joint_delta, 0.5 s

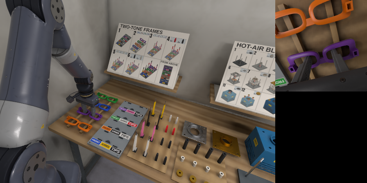R joints 15 44 98 0 38 19, 463 -106 21, 1 0 -100, 56 83 0, 46. Torso joints 494. Camera -154 -221 568, 81 -19 -55, -18 -98 8

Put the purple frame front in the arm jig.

R499500498500502501479
